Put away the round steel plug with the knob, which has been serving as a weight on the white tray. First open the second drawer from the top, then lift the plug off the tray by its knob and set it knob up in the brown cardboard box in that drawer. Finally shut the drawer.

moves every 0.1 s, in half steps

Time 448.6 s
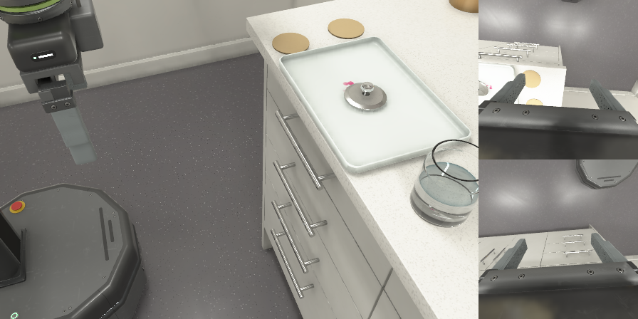C548 R455579338500600500469499595110e410499287 L493579446500600500468500595110e425548461

R496496500500500500460 L496498502
R498502501499496498460
R506510506497492495460
R515520515495484491500
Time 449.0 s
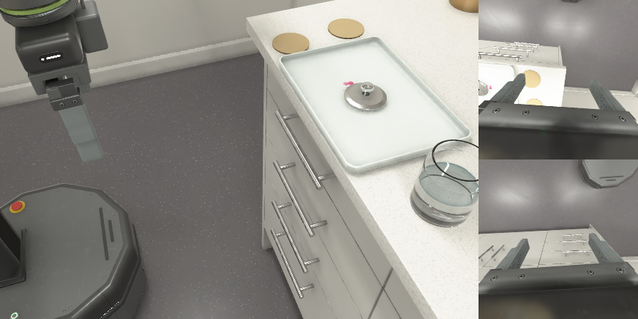C548 R457581339502600499464502593095e408509286 L493579446500600500468500595110e425547461

R524532523493478488460
R533540530494472485460
R536542533493470483472
R535542535490470482500
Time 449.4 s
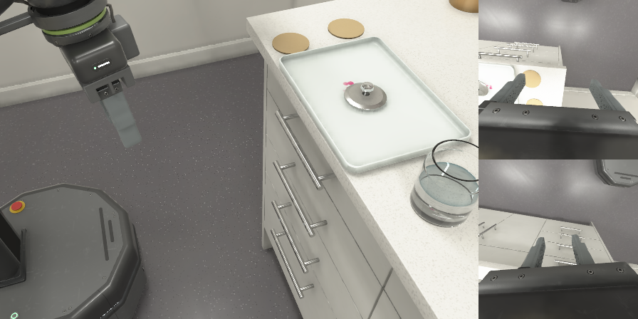C548 R465590345514599496446511584045e407545294 L493579446500600500468500595110e425547461

R535544535490470482500
R534544534490470482500
R536544533490468482500
R536544533492468482500
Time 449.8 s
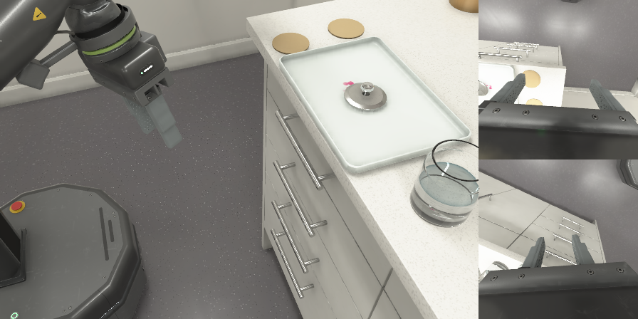C548 R473600353527596494430524567045e405570311 L493579446500600500468500595110e425547461

R536544533493470483500
R536542533491468484500
R535542535490468482500
R535542535492468482500
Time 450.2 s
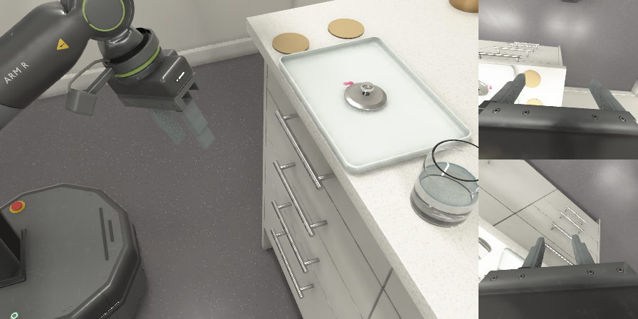C548 R482611360540592496420537548045e401582325 L493579446500600500468500595110e425547461

R535542535492468482500
R535542535492470482500
R535542535492470482500
R535542535492468482500
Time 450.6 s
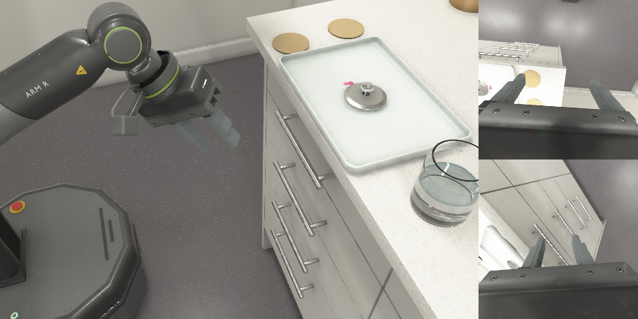C548 R490620368552586502417550525045e397589337 L493579446500600500468500595110e425547461

R536542537493468483500
R536542537493470483500
R535540535492470482500
R534540536492468482500
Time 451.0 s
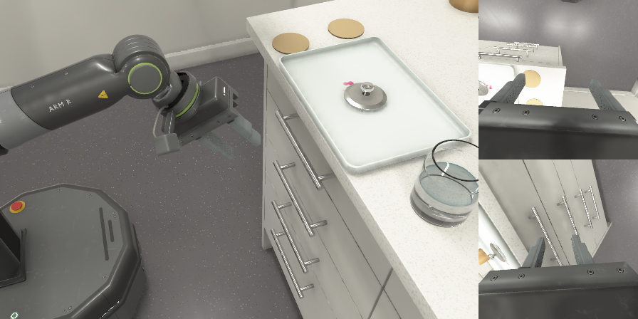C548 R499630375561579510421561503045e396592345 L493579446500600500468500595110e425547461

R534540536493468483500
R533540535491470484500
R530536534492474486500
R522528527495478487500
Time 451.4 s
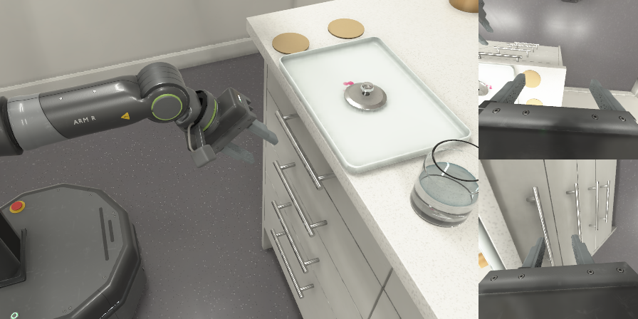C548 R506639383566573519430569482045e399593351 L493579446500600500468500595110e425547461

R514516517497484490500
R507508508
R500502504499498498500
hold
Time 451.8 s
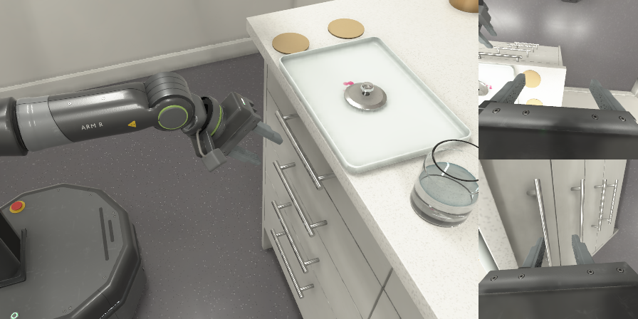C548 R508641385567571522433571478045e401593352 L493579446500600500468500595110e425547461

R497496499500500500500
hold
R498498501
R496502502 L496502502
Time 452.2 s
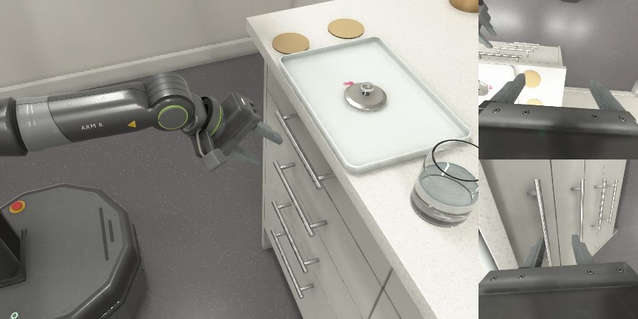C548 R508641384567571522433571478045e401593352 L493579446500600500468500595110e425547461

R496514502e505516502 L496514502e504512503
R498530501e507532501 L494530501e504530503
R498542501e507542501 L496544500e504538503
R498550501e506542503 L498552501e501540502
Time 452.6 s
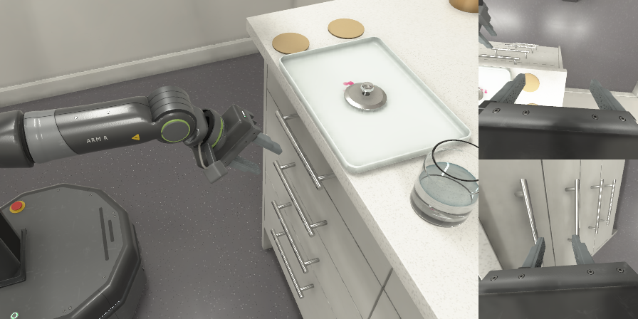C548 R508649384567571522433571478045e401599352 L493587446500600500468500595110e424553461

R498548501e506540503 L496548502e502540504
R498540501e505540502 L495540503e502538504
R498536501e505540502 L496536500e504536503
R496536502e505540502 L496538500e504536503
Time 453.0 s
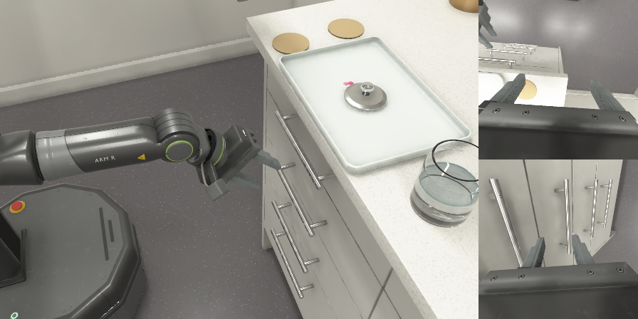C548 R508659384567571522433571478045e401608352 L493597446500600500468500595110e424563461

R498536501e505540502 L496538502e504534503
R498538501e505540502 L496538502e504536503
R498532501e504540500 L496532502e506534503
R498518501e504532498 L496518502e506524503
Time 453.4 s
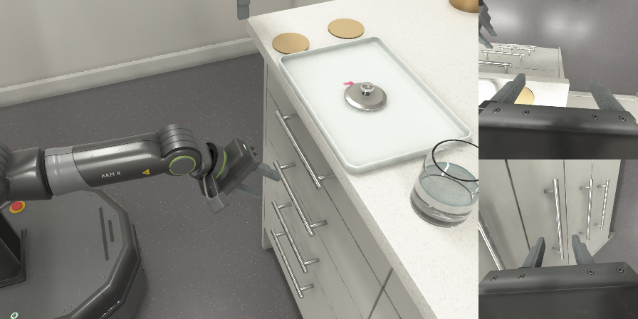C548 R508667385567571522433571478045e401617352 L493605446500600500469500595110e424572461

hold
hold
hold
hold
hold
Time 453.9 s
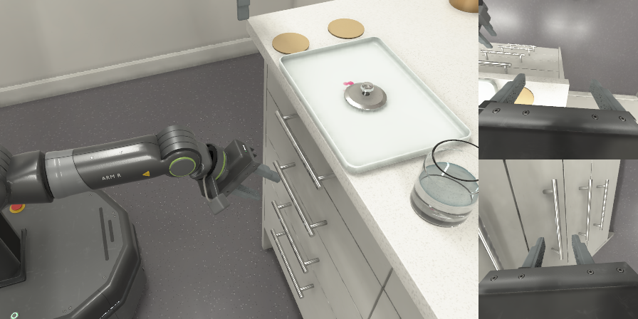C548 R508667384567571522433571478045e401619352 L493605446500600500468500595110e425573461

R510512506500500500489
R525528512
R540542519
R548552521
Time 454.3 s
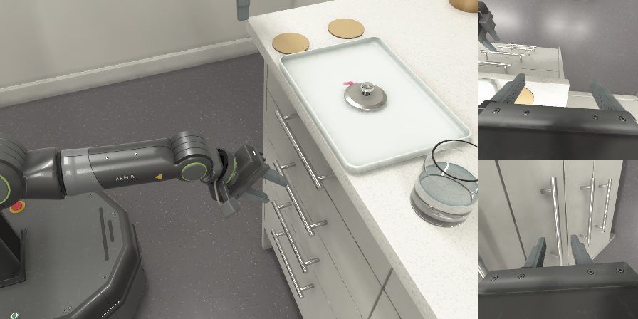C548 R513673387567571522433571478035e407618356 L493605446500600500468500595110e425573461

R545548519
R537538514
R526528511
R518520508
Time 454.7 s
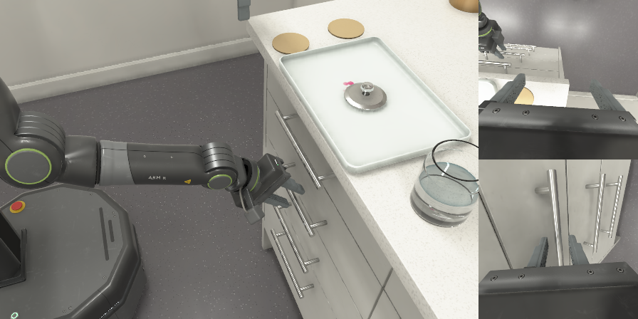C548 R523683390567571522433571478034e420614362 L493605446500600500468500595110e425574461

R509510504 L496498500
hold
hold
hold
hold
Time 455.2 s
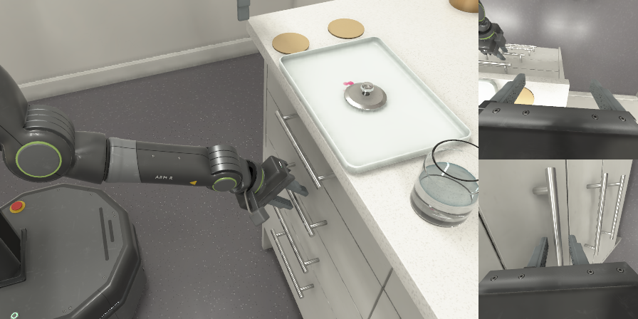C548 R524684390567571522433571478034e422613364 L493605446500600500468500595110e425574461

hold
R496496502
R495494503
hold
hold
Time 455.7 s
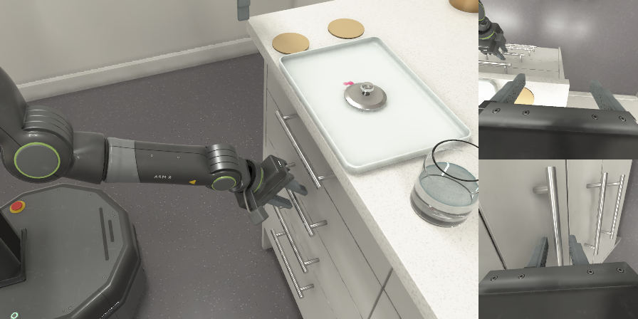C548 R524684390567571522433571478034e422614364 L493605446500600500468500595110e425573461

hold
R499498503500500500466
hold
R498496501
hold
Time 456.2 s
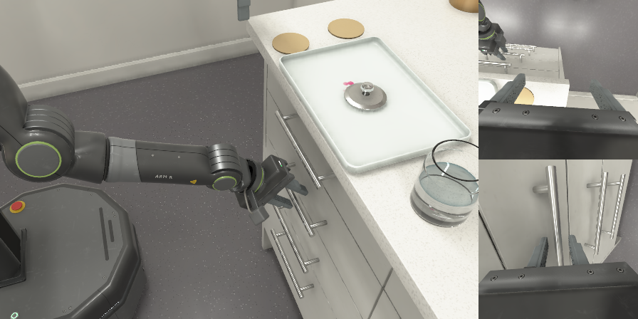C548 R524684391567571522433571478034e422613364 L493605446500600500468500595110e425573461

hold
hold
hold
hold
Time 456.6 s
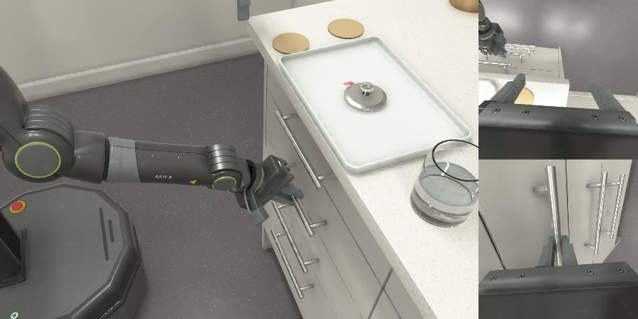C548 R524684391567571522433571478012e422614364 L493605446500600500468500595110e425573461

R490496499
R477496495
R454496487
R427496479
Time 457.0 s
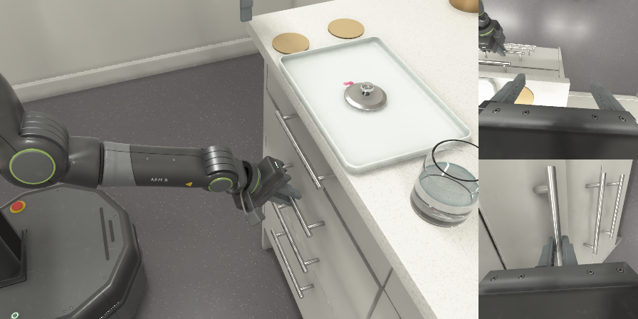C548 R521684390568570522434572478012e418615362 L494606447499600500468500595110e425574461

R399498469
R387498464
R400498468
R414498472
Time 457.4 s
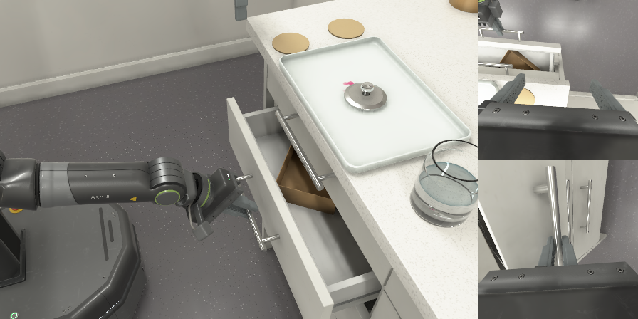C548 R498684382567571522433571478012e396620354 L492605446500600500469500595110e424574460

R417498473
R411498471
R407498471
R404498471
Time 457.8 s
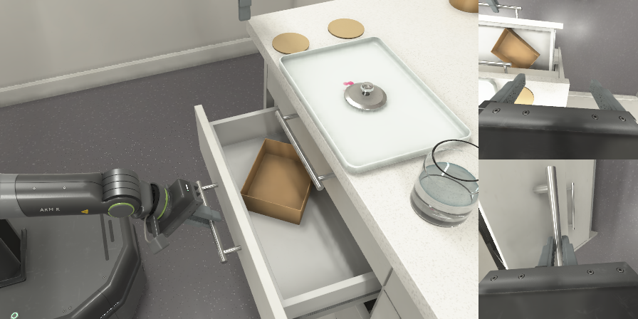C548 R479684376567571522433571478012e377620349 L493605446500600500468500595110e425573461

R406498470
R407498471
R411498471
R415498474
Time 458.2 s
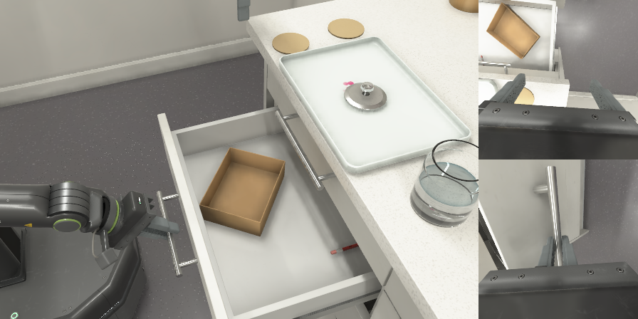C548 R460684369567570522433571478012e359615344 L493605446500600500468500595110e425573461

R428498478
R448498485
R471498493
R487498498
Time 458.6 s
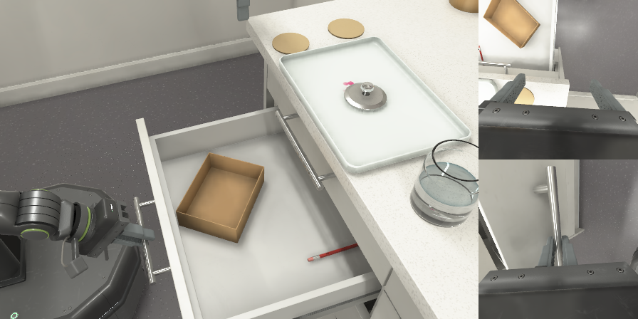C548 R450684366567570522433571478012e349611342 L493605446500600500468500595110e425573461

hold
hold
hold
hold
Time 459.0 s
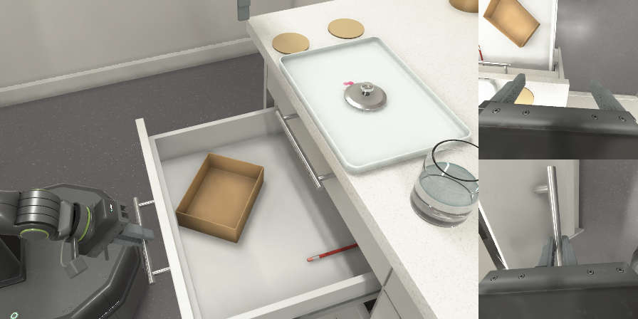C548 R450684366567571522433571478012e349611342 L493605446500600500468500595110e425573461

hold
R496498502500500500522
hold
hold
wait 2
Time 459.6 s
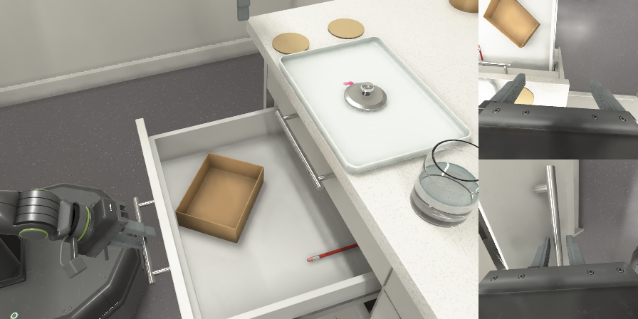C548 R450684366567571522433571478034e349611342 L493605446500600500468500595110e425573461

hold
R497496499
R486482496
R477464492498498501500
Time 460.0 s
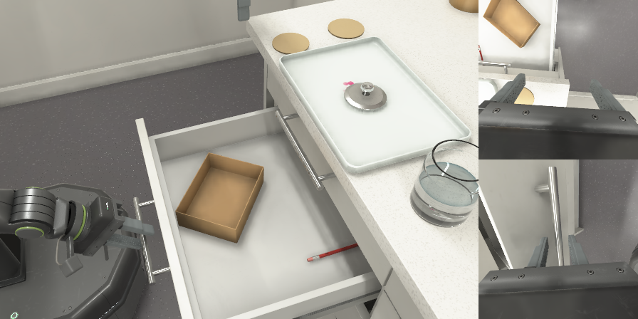C548 R448681366567571522433571478034e347610342 L493605446500600500469500595110e425573461

R477446492496496500500
R489426497493492499500
R507410505488490500500
R524404510484488500510
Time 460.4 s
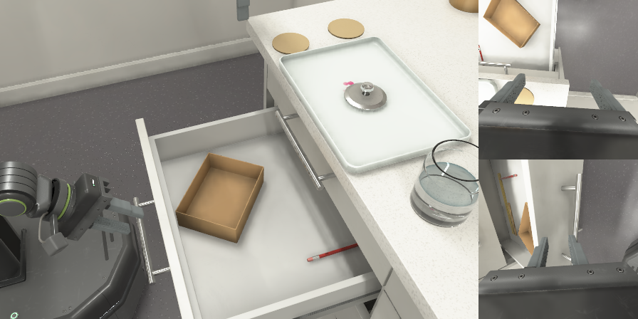C548 R448664365566573521434569469034e343606337 L493605446500600500469500595110e425573461

R535402513481486499500
R544406514481484499500
R554414518479482500500
R562420521478482498500
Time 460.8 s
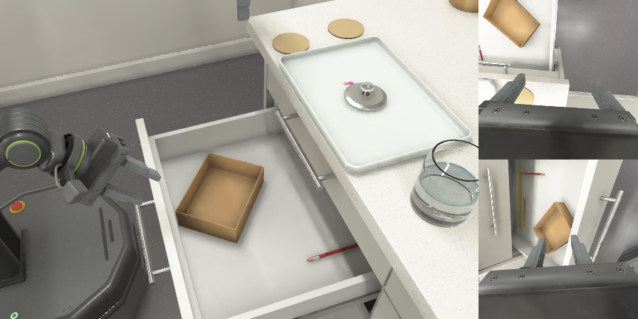C548 R458645369563575518440562451044e354608331 L493605446500600500468500595110e425573461

R570426523478482498500
R573430524478482501500
R573430524478482501500
R573430524477480499500
